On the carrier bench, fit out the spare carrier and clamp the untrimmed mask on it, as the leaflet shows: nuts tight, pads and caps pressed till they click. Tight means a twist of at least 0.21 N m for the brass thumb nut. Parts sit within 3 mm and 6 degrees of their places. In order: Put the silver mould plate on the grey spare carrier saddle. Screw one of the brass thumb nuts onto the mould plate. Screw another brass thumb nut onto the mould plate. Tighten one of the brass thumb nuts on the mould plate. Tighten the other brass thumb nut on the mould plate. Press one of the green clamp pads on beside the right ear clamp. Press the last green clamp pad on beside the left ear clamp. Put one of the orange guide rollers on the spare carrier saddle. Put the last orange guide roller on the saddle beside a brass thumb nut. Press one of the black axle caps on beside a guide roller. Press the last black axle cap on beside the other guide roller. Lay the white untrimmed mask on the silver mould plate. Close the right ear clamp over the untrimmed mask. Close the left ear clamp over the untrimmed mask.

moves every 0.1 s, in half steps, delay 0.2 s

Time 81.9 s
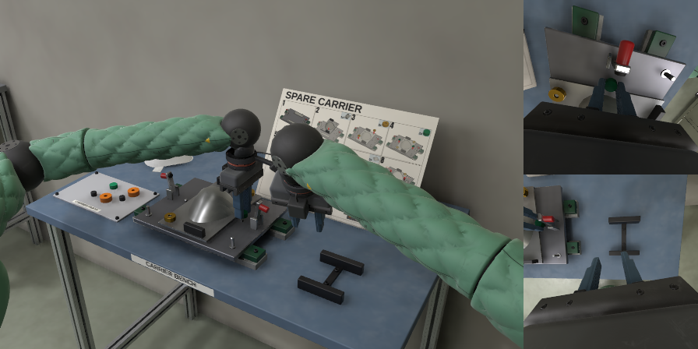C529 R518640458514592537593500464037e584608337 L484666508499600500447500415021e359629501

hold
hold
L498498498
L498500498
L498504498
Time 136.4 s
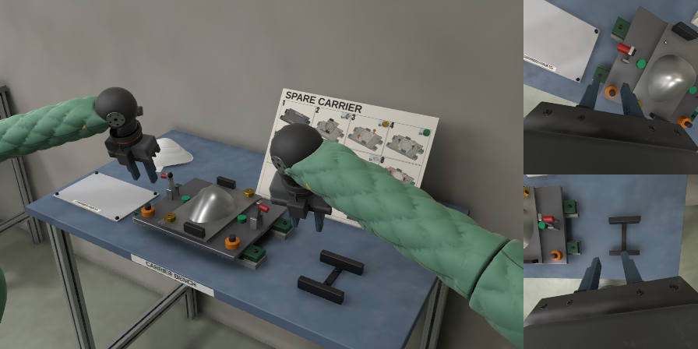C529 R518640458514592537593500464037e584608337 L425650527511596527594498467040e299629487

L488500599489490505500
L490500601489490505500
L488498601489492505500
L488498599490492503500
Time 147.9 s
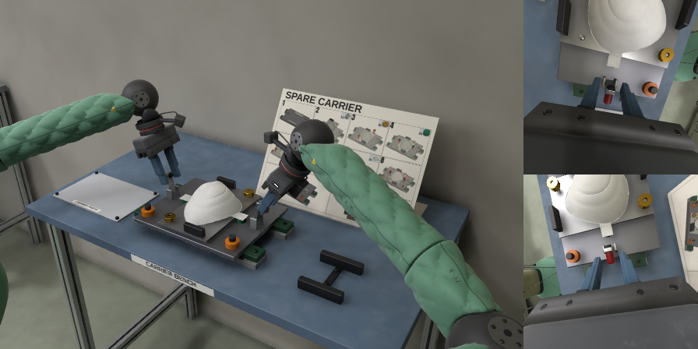C529 R498656499458587527554500584032e572635371 L437659537531593481447500415036e309636492

R500502496 L487492506492500485500
R500506496 L490500503493500489500
R500502498 L496498500
hold
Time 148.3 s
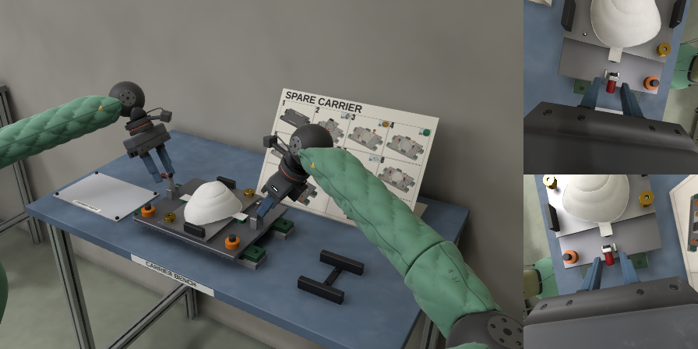C529 R498658500458586527554500584032e572635371 L434659539540588475447500415036e305637490

hold
R500496496500500500478 L500496498500500500474
hold
hold
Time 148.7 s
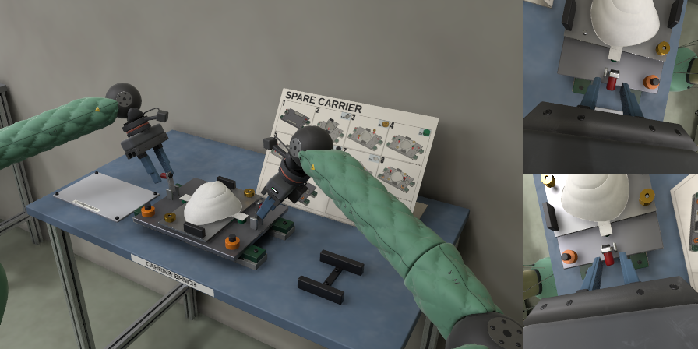C529 R498659500458586527554500584032e572635371 L433659540542587473447500415036e304638489

L500496496
hold
R502498498500500500494 L500496496500500500494
hold
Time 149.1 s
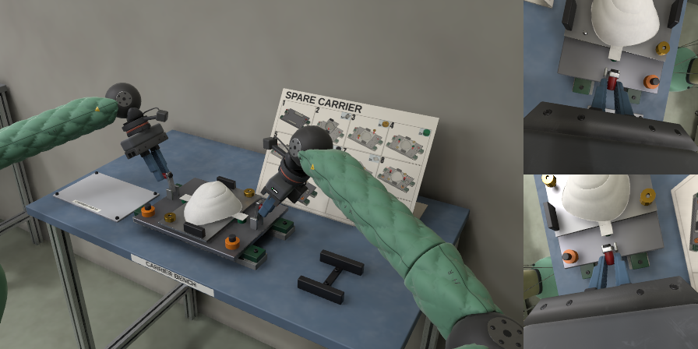C529 R498659499458587527554500584014e572635371 L433659540543586473447500415015e304638489

hold
R496494501500500498500 L505492493502500502500
R491490505499500496500 L511488489503500504500
R483486510499500496500 L518486484503500504500
R476484515497500496500 L525486481503500504500
R474488517497500494500 L527490479503500506500
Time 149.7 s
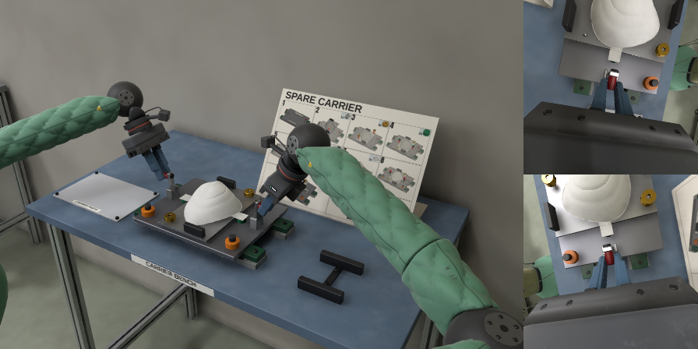C529 R496658500460588525554500584014e570633373 L435657539540588475447500415015e306637490

R472494519497500494500 L529494477503500508500
R474500517497502494500 L529500477505502509500
R474506517497500492500 L529506477505502507500
R476512515497500492500 L527510481503500506500
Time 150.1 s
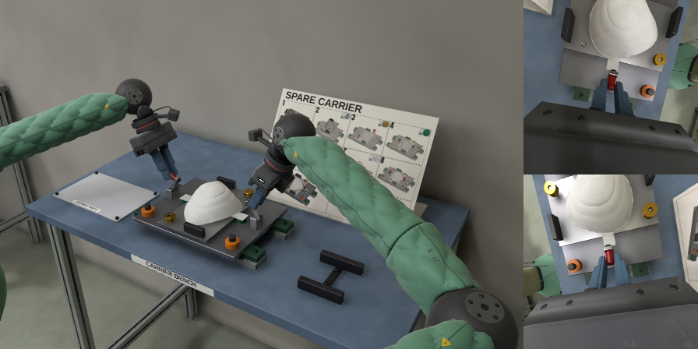C529 R490656504463590523554501584014e565630380 L440656535536591478447500415015e311635492

R478514513497500494500 L522514483503500506500
R485516510497502496500 L520516484503500506500
R487516508497502496500 L516516488503500506500
R491516507499500496500 L511514489
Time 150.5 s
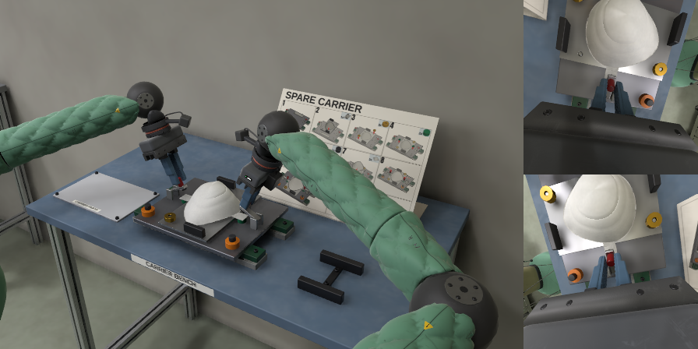C529 R486659507468593520554500584014e561628385 L445659532532593481446501416015e315635494

R496514503499500496500 L507512493502500502500
R498510502 L505510495502500502500
R500508500 L503506494
R502504500500500498500 L500504496502500502500
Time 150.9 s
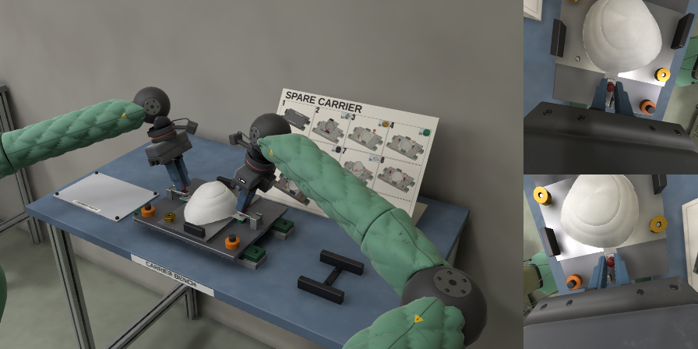C529 R484661508470594518554500584014e559628387 L447661531530594481446500416015e316635494

hold
hold
R500498498500500500500 L500498498500500500500
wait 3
R500496496 L500496496
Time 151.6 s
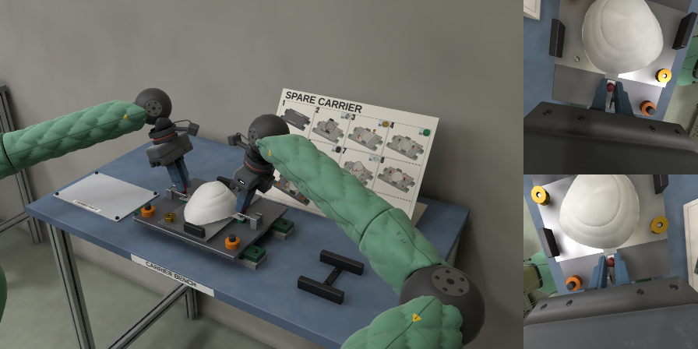C529 R484662508471594518554500584014e559628387 L447662531529594482447500415014e316635494

hold
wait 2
R500496496500500500520 L500496498500500500520
hold
hold
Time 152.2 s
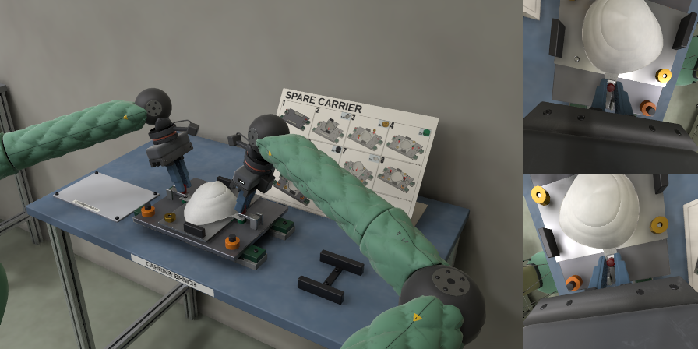C529 R484662508471594518554500584014e559628387 L447662531529594482447500415014e316635494

hold
hold
R500488498502504500500 L500488496500496500500
R502474500502510500540 L500472496500490500540
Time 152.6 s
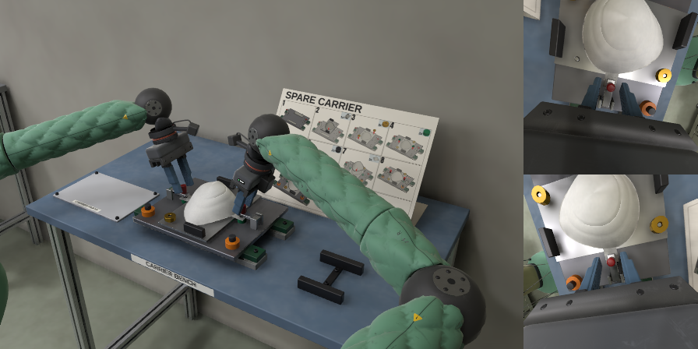C529 R484662508471594518554500584034e559628387 L447662531529594482447500415034e316635494

R507452495502518502540 L492450499500482498540
R512432483504524502524 L482434502500476496524
R527426463506530503500 L459428505499470494500
R539436442505534505500 L437434508499466492500
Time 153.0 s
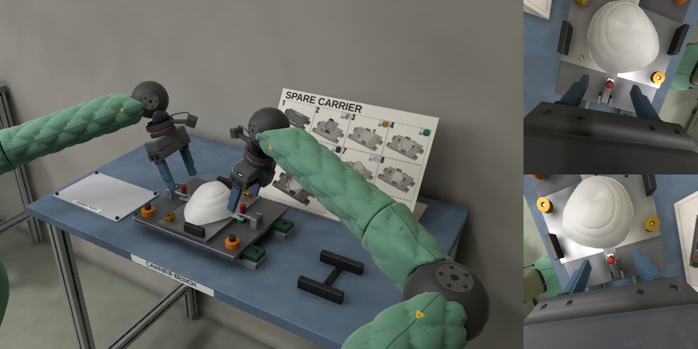C529 R485653507472593523563500578079e560623385 L446654532532594485457501410080e314633493

R551444428505536505500 L418442512497464492500
R554452424505534505500 L410452513497466494500
R553456426505532505500 L411456515497468494500e435496468
R549462429503528504500 L418460514499472496500e441496469
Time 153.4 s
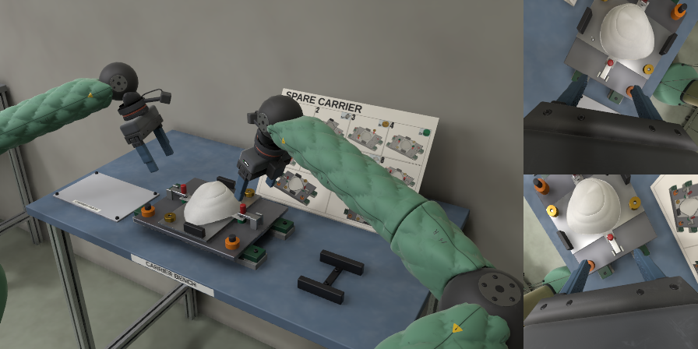C529 R494642494477591533580499560079e571618369 L430642534540591493480501402080e299631487

R539470442501522504500 L436468510499478496500e461494477
R529478459502516502500 L453478506500482498500e476498485
R517488478500510502500 L475486503500490498500
hold
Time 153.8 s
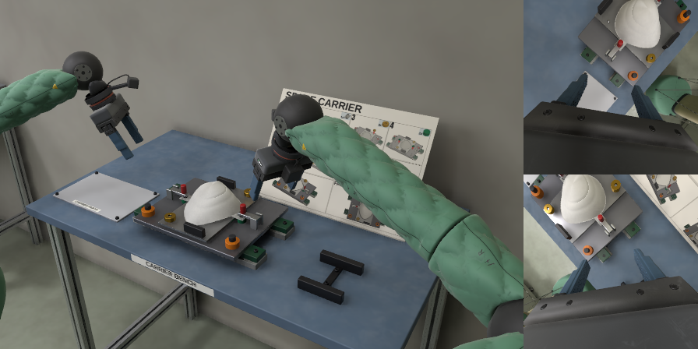C529 R502636483480590539589500546079e577615358 L417636536544590498496500400080e290630481

hold
hold
R500496496
hold
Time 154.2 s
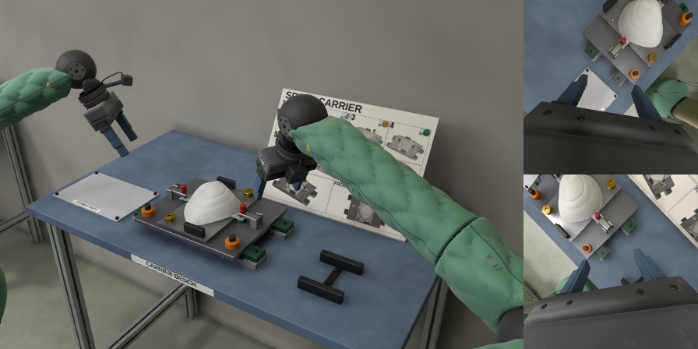C529 R503635482481590539590500544079e578615355 L415635537544590500499500400080e287630480

hold
R500496496 L500496496
R500496496 L500496496
hold
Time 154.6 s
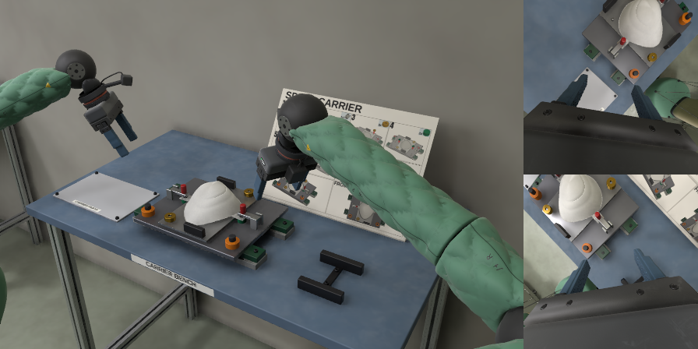C529 R503635482481590539590500544079e578615355 L415635537544590500499500400080e287630480

hold
hold
hold
hold
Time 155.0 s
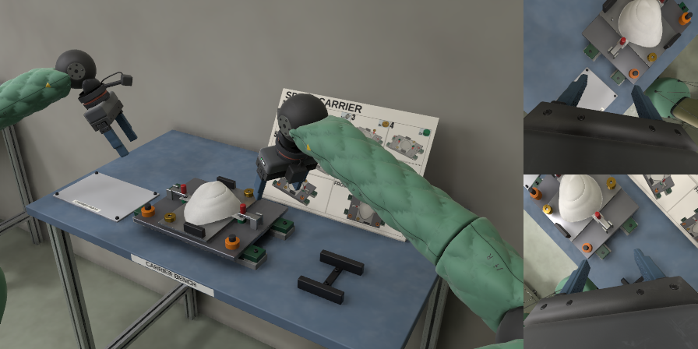C529 R503635482481590539590500544079e578615355 L415635537544590500499500400080e287630480

hold
hold
hold
hold
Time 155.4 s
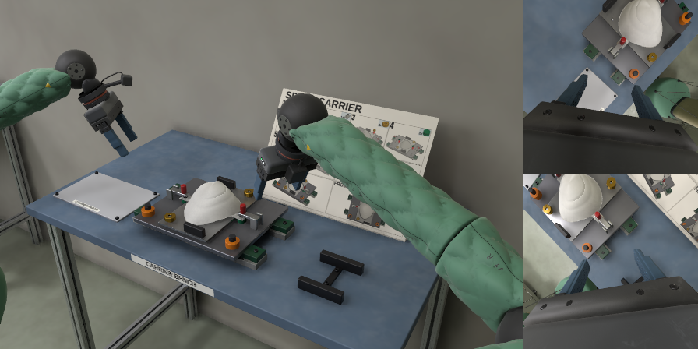C529 R503635482481590539590500544079e578615355 L415635537544590500499500400080e287630480

done
